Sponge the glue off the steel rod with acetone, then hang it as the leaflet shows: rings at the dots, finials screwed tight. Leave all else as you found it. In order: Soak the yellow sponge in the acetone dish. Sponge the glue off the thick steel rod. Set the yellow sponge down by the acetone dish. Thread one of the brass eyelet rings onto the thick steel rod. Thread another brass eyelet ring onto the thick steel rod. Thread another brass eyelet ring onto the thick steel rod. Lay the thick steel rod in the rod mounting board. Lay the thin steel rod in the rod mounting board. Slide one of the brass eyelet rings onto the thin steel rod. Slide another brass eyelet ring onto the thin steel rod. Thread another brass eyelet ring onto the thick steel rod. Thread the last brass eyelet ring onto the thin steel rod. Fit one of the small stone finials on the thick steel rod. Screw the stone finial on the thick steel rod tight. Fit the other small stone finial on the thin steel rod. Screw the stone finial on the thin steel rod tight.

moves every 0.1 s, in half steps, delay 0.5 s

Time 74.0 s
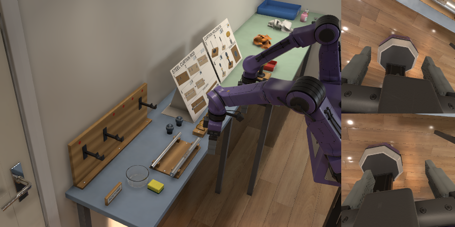C534 R597727611500600500521500598094e655618584 L552723532500600500521500598094e607631479

hold
B501500502
B503500509
B507500518
B511500528
R497500498 L497502498 B514500536
B517501545
R497500498 L499500497 B520501553
B523501559
B526502565
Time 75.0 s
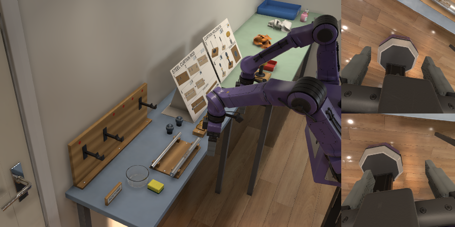C534 R593727609500600500518500598094e653618583 L551723528500600500518500598094e606631478

L499500497 B528502572
R499500497 B530502576
B531502579
L501500498 B532503583
B533503585
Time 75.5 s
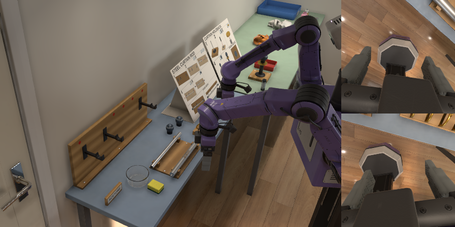C534 R571727595500600500502500600094e634618579 L543723509500600500502500600094e606631467

B534503585
R499500497 B533503584
L501500498 B533503584
B532503581
B531503578
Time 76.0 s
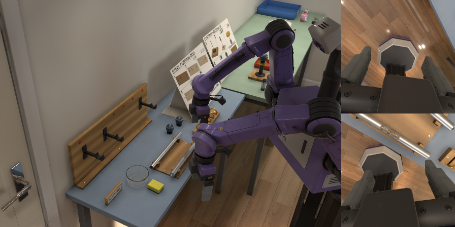C534 R537727559500600500471500596094e605618565 L537723468500600500471500596094e609631450

B529502575
B528502570
B525502565
R501498503 B523502559
L501498503 B520501550
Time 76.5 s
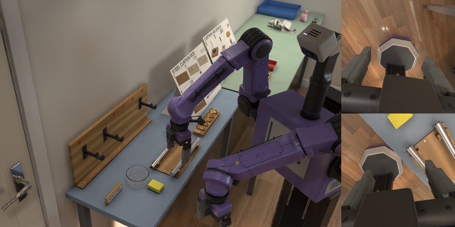C534 R516727515500600500444500583094e579618541 L544723428500600500444500583094e618631432

B517501542
L498498503 B513501535
R499500504 B510501528
B507501518
L499500502 B503501509
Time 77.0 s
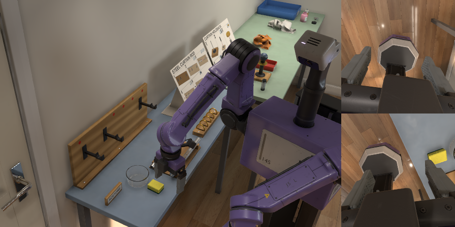C534 R510727477500600500426500567094e564618516 L557723399500600500426500567094e629631421

R499500504 B501501500
B501501492
B503501483
B504501474
L497502501 B505501465
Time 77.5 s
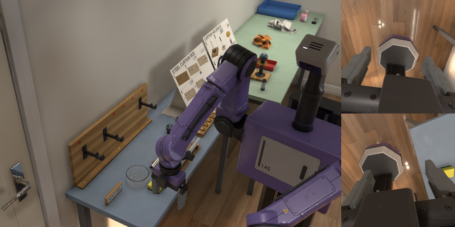C534 R510727462500600500420500560094e559618504 L564723388500600500420500560094e634631416

B507500457
B508500450
R499500502 B509500443
R499500502 L497500501 B510500437
B511500431
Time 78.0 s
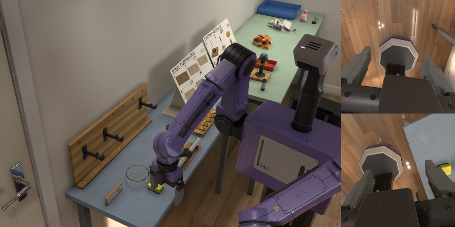C534 R507727467500600500423500564094e559618505 L558723391500600500423500564094e630631415

B512500425
R501500503 B513500420
B514500415
B514499412
L501498503 B514499409
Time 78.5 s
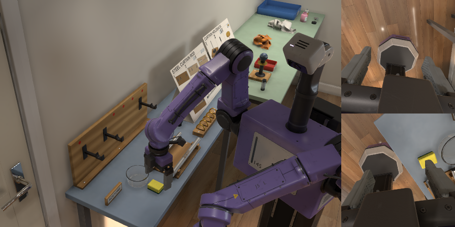C534 R499727487500600500436500577094e558618514 L534723402500600500436500577094e611631412

L501498503 B514499408
B515499408
B515499408
B515499409
B514499411
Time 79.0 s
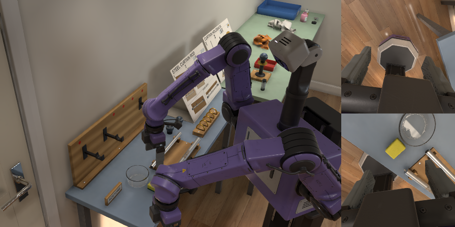C534 R495727518500600500461500592094e559618527 L505723427500600500461500592094e583631415

B514499414
B513499417
B513499422
B512499427
B511500433
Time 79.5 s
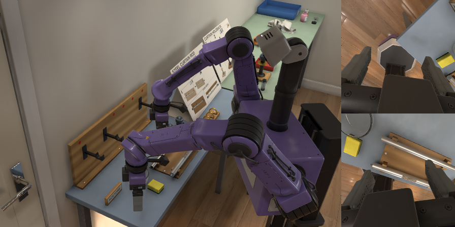C534 R500727549500600500488500599094e565618541 L484723459500600500488500599094e553631427

L499500497 B510500440
B509500447
B507500454
R498500499 B506500462
B505500471
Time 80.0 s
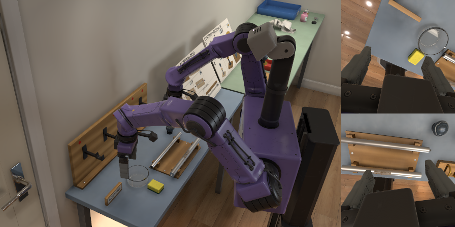C534 R515727579500600500518500598094e573618552 L473723498500600500518500598094e530631445

B504500479
L499500497 B502500487
R499498497 L501500496
R499498497
hold
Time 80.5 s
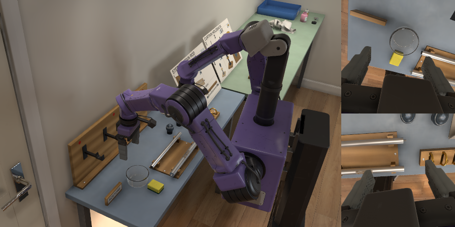C534 R527727593500600500534500594094e581618557 L472723520500600500534500594094e519631460

hold
hold
hold
hold
hold
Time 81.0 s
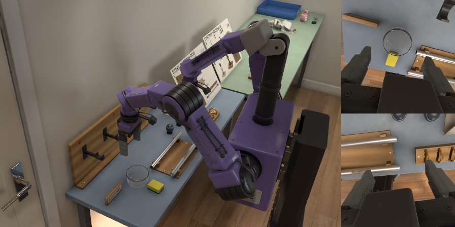C534 R529727596500600500538500593094e582618558 L472723525500600500538500593094e516631464

R503498502500498500500
R510498507494494501500e502500504
R522494517487486501500e503498507
R535488526479478505500e505498511
R544484532474472509500e507498514
R545480533473468515500e509498516
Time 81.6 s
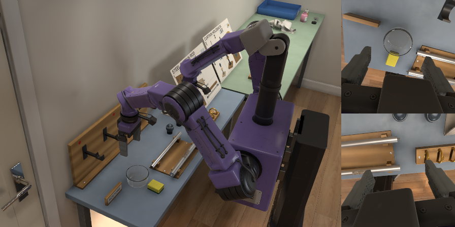C534 R529727595500600500537500593094e582618558 L472723524500600500537500593094e516631463

R540478530475468519500e510498514
R529480525481472521500e507498512
R520486516488482518500e504498508
R509492508493490510500e502500504
hold
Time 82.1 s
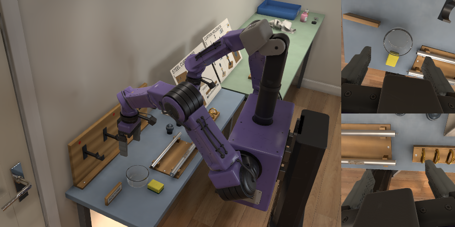C534 R534725599498599489525512596094e583618560 L472723524500600500537500593094e516631463

hold
R500500500
hold
hold
L504504498
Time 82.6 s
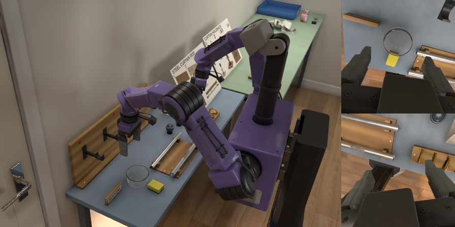C534 R539722603489597477509524597094e584618562 L472723524500600500537500593094e516631463

L518516488496502495500e486506488
L541538475491504489500e467516470
L571556459488508482500e445530446
L592566449486512481500e428546425
L600562444490514486500e421560406
L593550447496516495500e422574394
L578532456504514505500e431582388
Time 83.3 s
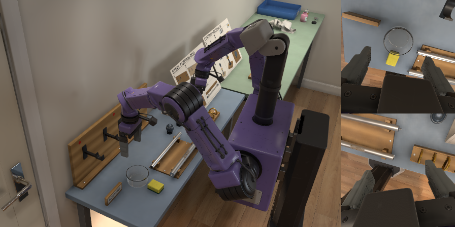C534 R540722604489597476508525597094e584618562 L473725523501600499538500593094e516631463

L556514468511510512500e445582395
L533502479515504517500e462572409
L516496487514500514500e477554434
Le487534458
L502496497504500505500
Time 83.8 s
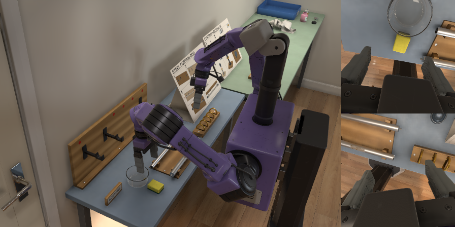C534 R539722604489597476508525597094e584618562 L489736514510599491545503589094e503640448

hold
hold
hold
L503512502500500500466
L508526506
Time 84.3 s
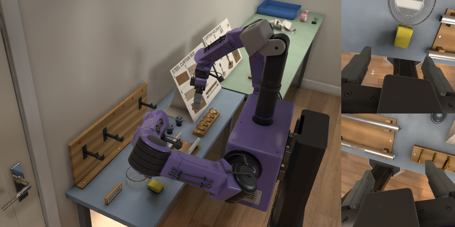C534 R539721603489597476508525597094e584618562 L497737510501600500548500588094e495653431

L514552512
L520568516e481526535
L520568516
L517554511
L510532507
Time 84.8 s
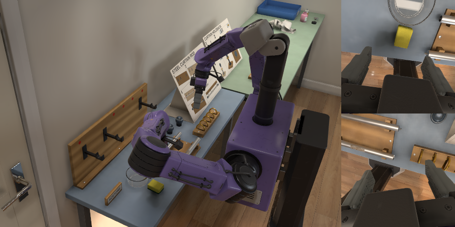C534 R539722604489597476508525597094e584618562 L497738510500600500548500588076e495654431

hold
hold
hold
hold
L500512500
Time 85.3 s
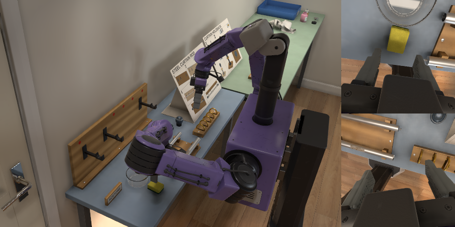C534 R539722604489597476508524597094e584618562 L500749512500600499548501588060e492658437

L503528499
L504546501500498500500
L504558501e486534514
L502556501e487534515
L500548500
L500532500
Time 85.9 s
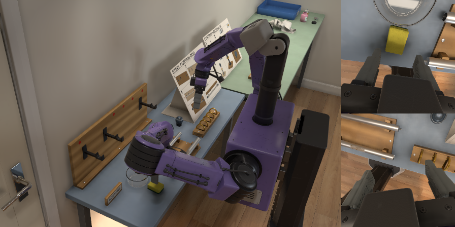C534 R539722604489597476508525597094e584618562 L501751513500600500548500588060e492659438

hold
hold
hold
hold
L500500500500500500460
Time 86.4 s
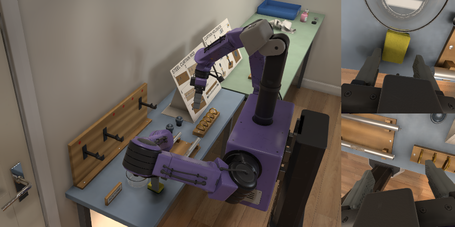C534 R539722604489597476508525597094e584618562 L501761513500600499548501588060e489664441

L500500500500500500460
L500500500500500500479
hold
hold
hold
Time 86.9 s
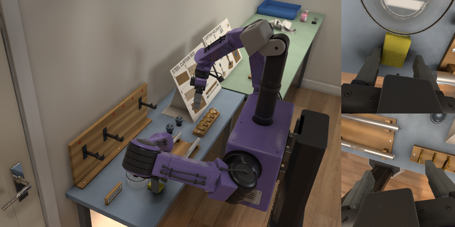C534 R539722604489597476508525597094e585618562 L501763513500600500547500588055e489665442

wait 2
L500488500
L500470500
L498440499
L493416503e516460472
L467412514e513468480
L435424529e506484494
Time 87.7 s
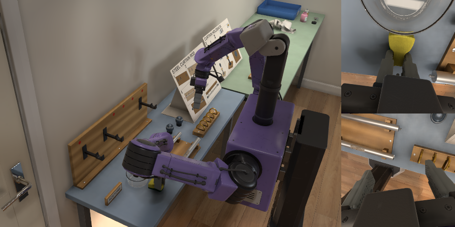C534 R540722604489597476508525597094e584618562 L501763513500600500547500588020e489665442

L407456538e497504512
L398482544
L412500537
L436502527
L466502515
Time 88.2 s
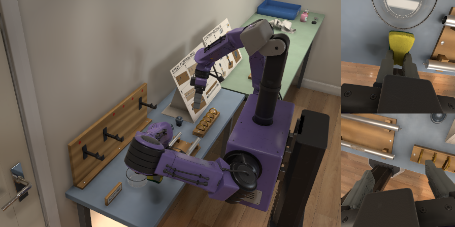C534 R540721604489597476508525597094e584618562 L499750514500600500547500588020e491659439

L484502506502500501500
hold
hold
L500500500
hold
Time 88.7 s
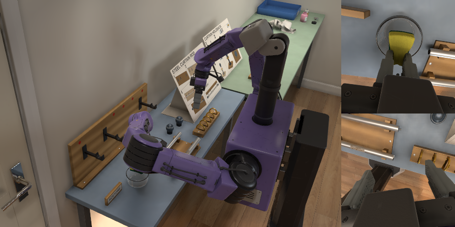C534 R539722604489597476508525597094e584618562 L482746521500600499547500588020e490661443

L502504501
L505512503
L507526507
L510540509e493522514
L509550508e490530515
L507556504
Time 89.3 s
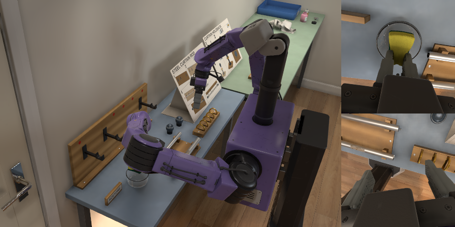C534 R539722604489597476508525597094e584618562 L481747521500600500547500588020e490662444

L503552502
L500546500
L500532500
hold
hold
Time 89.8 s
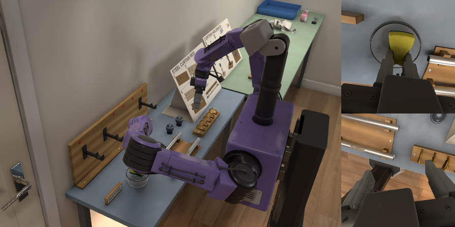C534 R539722604489597476508525597094e584618562 L482753523500600500547500588020e489664446

hold
L500492500
L500478500
L500466500
L500458500
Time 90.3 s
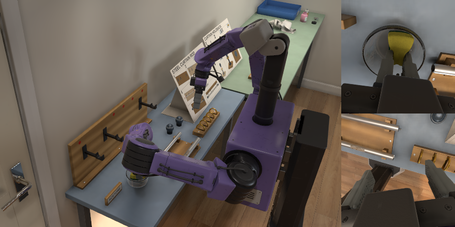C534 R539722604489597476508525597094e584618562 L482761523500600500547500588020e488669448

L500464500e504486491
L500476500
hold
hold
L500498500500500500492
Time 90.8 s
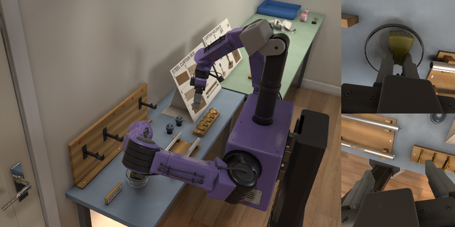C534 R539722604489597476508525597094e584618562 L482758523500600500547500588020e488667447

hold
hold
hold
hold
hold
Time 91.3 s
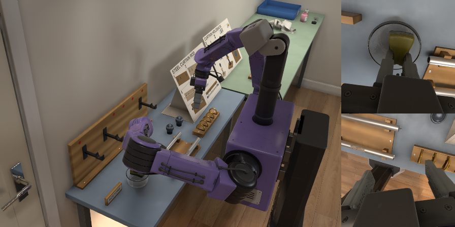C534 R539722604489597476508525597094e584618562 L482754523500600500548500588020e489665446

hold
hold
hold
hold
hold
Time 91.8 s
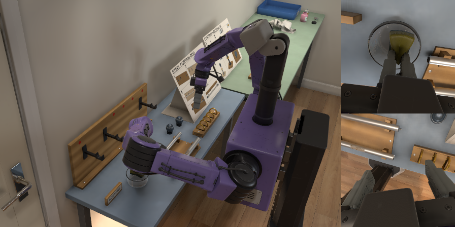C534 R539722604489597476508525597094e584618562 L482753523500600500548500588013e489665446

hold
hold
L500486500500500500506
L502470501
L518454510
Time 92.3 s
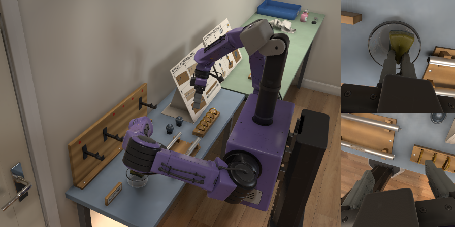C534 R539722604489597476508525597094e584618562 L482753523500600500547500588013e489665446

L540448522
L578458545e514472541
L611474565e519472566
L636488577e525474589
L647496582e532476603
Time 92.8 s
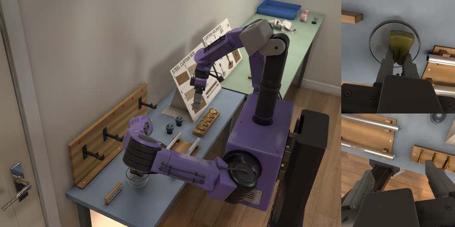C534 R539722604489597476508525597094e584618562 L482751523500600500548500588020e489664446

L646500581e537482607
L636504577e541490604
L610518562e536500587
L579532544e526512568
L545540526
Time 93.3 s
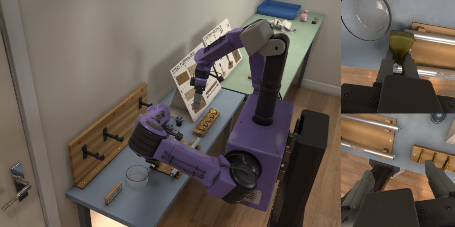C534 R539722604489597476508524597094e584618562 L501744534500600500547500588020e492658454

L519540511
L508530503
hold
L500506500
hold
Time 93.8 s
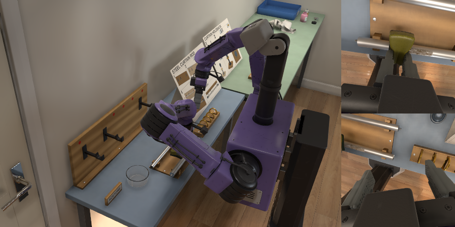C534 R540722604489597476508525597094e584618562 L524747547500600499548501588020e500656474

hold
hold
L503506507
L509512518
L520512542
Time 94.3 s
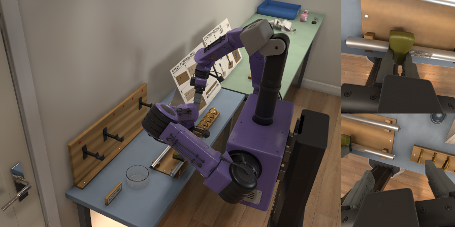C534 R539722604489597476508524597094e584618562 L526752548500600500547500588020e500658478

L531510564e527526557
L539506582e536530568
L543504587e539534567
L535502574
L528502552
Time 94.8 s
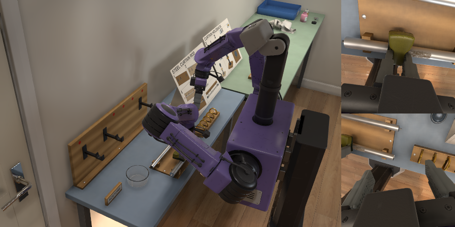C534 R539722603489597476508524597094e584618562 L526753549500600500547500588020e501659479

L510502521
L497502493
L482502462
L470502437e464480449
L463502419e455478434
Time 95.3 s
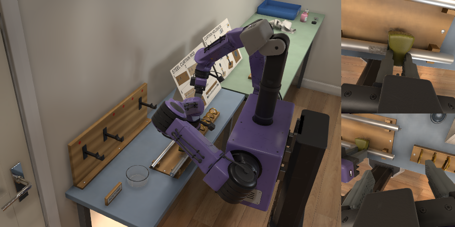C534 R539722604489597477508524597094e584618562 L533754564500600499547501588020e507664491

L462502414e456478429
L467502427e467482442
L478502447e477488456
L490502476
L502502504
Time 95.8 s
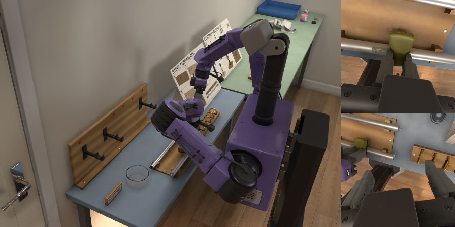C534 R540722604489597476508525597094e584618562 L531754560500600500548500588020e507663489

L516502537
L528502562
L537502581e538526569
L541502586e542530570
L536502572e537528556
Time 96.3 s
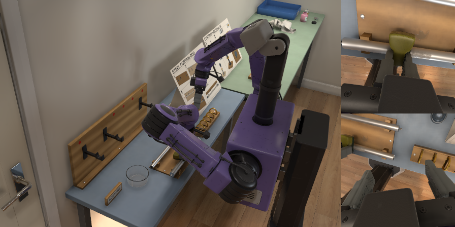C534 R540722603489597476508525597094e584618562 L526754549500600501548499588020e500660479

L526502551
L510500521
L497500493
L482502462
L470502437e463480448
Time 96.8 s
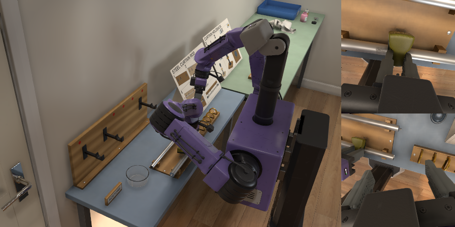C534 R539722604489597477508524597094e584618562 L532754562500600499547500588020e506663488

L463502419e455478434
L460502413e456478429
L466502424e467482442
L478502447e477488458
L491502477
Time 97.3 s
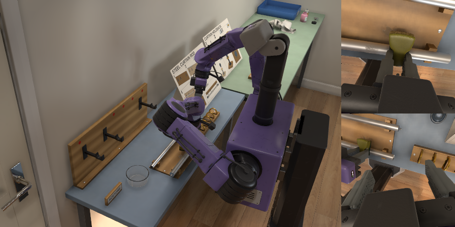C534 R540722604489597476508525597094e585618562 L532754563500600500548500588020e508664492

L503502507
L516502537
L528502562
L538502579e539526567
L541502586e541532568
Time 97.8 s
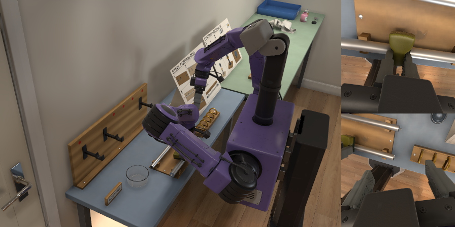C534 R539721603489597476508525597094e584618562 L526754549500600501548499588020e501660479

L536502572
L526502551
L510502521
L497502493
L482502462
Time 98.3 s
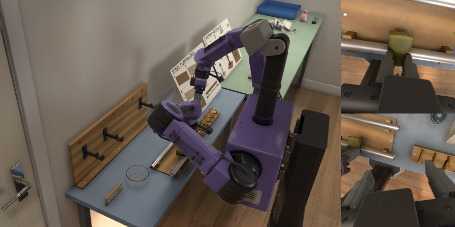C534 R539722603489597477508524597094e584618562 L530754558500600500547500588020e504661486

L470502437e463482448
L461502418e455478434
L460500413e455478427
L465500426
L478502447
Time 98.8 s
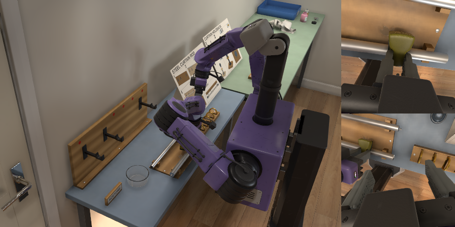C534 R540722604489597476508524597094e584618562 L533754565500600500547500588020e509665493

L491502477
L504502505
L518502538
L530502563e528522555
L537502581e536530568
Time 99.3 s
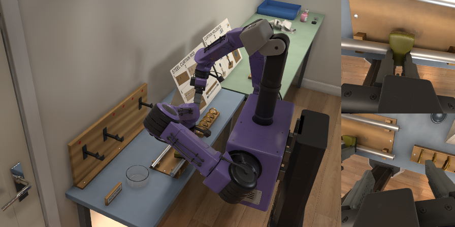C534 R539722603489597476508525597094e584618562 L527753551500600501547499588020e502660481

L540502584e541532568
L534502571
L526502551
L511502519
L498502492
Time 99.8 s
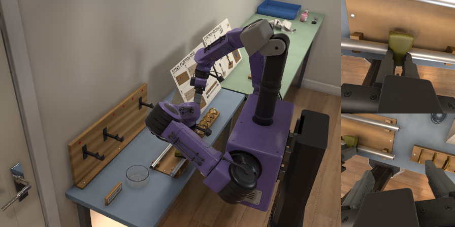C534 R539721603489597477508524597094e584618562 L528754555500600500547500588020e503660483

L482502462
L470502437e463482448
L463502419e455478434
L462502414e456480429
L467502427
